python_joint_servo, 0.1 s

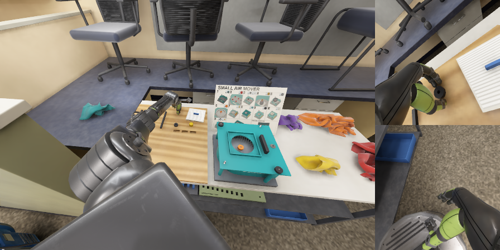R joints -31 14 0 63 85 -17 0, 141 -259 501, 16 70 -69, 54 -65 -53, 96, tips 15 -12 123, 21 106 124, 4 106 125, -13 107 122, -28 104 102. L joints 29 50 -10 46 35 -46 24, 492 673 795, 1 0 -100, -71 -70 -1, 34, tips 15 -22 125, 23 -72 125, 6 -71 126, -10 -41 66, -21 -39 60. Torso joints 455. Base. Head 50 47. Camera 71 64 1425, 44 53 -73, 77 -64 0
right.servo_j([-0.538, 0.241, 0.007, 1.095, 1.487, -0.299, -0.002])
right.gripper.move(0.096)
right.move_thumb(0.015, -0.012, 0.123)
right.move_index(0.021, 0.106, 0.124)
right.move_middle(0.004, 0.106, 0.125)
right.move_ring(-0.013, 0.107, 0.122)
right.move_little(-0.028, 0.104, 0.102)
left.servo_j([0.503, 0.880, -0.179, 0.795, 0.617, -0.811, 0.410])
left.gripper.move(0.034)
left.move_thumb(0.015, -0.022, 0.125)
left.move_index(0.023, -0.072, 0.125)
left.move_middle(0.006, -0.071, 0.126)
left.move_ring(-0.010, -0.041, 0.066)
left.move_little(-0.021, -0.039, 0.060)
torso.move(0.455)
base.move(0.000, 0.000, 0.000)
head.move(0.877, 0.813)

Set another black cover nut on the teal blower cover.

left.servo_j([0.512, 0.875, -0.181, 0.781, 0.614, -0.804, 0.404])
left.gripper.move(0.025)
left.move_thumb(0.015, -0.027, 0.125)
left.move_index(0.023, -0.067, 0.125)
left.move_middle(0.006, -0.065, 0.126)
left.move_ring(-0.010, -0.041, 0.065)
